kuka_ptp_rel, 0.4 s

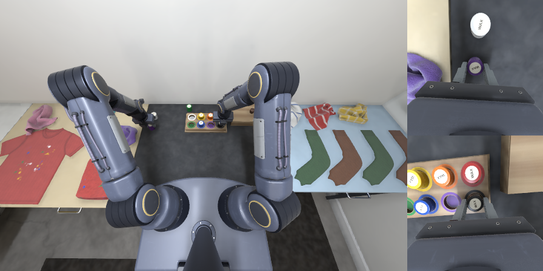R joints -23 55 -18 96 -19 23 29, 531 -107 850, 21 0 -98, -1 -100 0, 38. L joints 5 47 -20 95 -1 22 -19, 524 338 838, 21 0 -98, -1 -100 0, 37. Torso joints 552. Base. Head 0 60. Camera 40 1 1552, 50 0 -87, 0 -100 0

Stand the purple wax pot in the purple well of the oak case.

R: PTP_REL {A1 -0.12, A2 -0.29, A3 0.01, A4 0.06, A5 0.02, A6 0.25, A7 -0.01}
R: GRIP(53.1)
L: PTP_REL {A1 -0.22, A2 -0.33, A3 -0.11, A4 0.10, A5 -0.04, A6 0.26, A7 0.08}
L: GRIP(33.5)
